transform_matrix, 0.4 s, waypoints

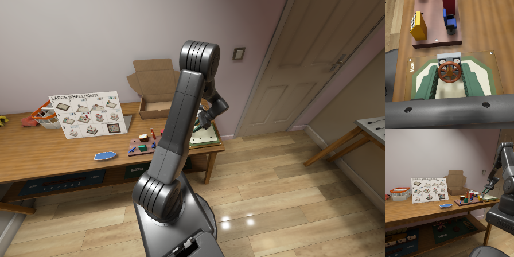R 366 -315 88, 25 66 -71, 93 -36 0, 35. Base. Camera -102 -42 716, 57 -33 -76, -50 -87 0
matrix: 0.254 0.934 0.250 0.366 0.658 -0.356 0.664 -0.315 0.709 -0.004 -0.705 0.088; gripper: 0.035
base: 0.000 0.000 0.000

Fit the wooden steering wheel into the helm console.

matrix: 0.256 0.934 0.248 0.367 0.661 -0.356 0.661 -0.309 0.706 -0.005 -0.708 0.082; gripper: 0.000
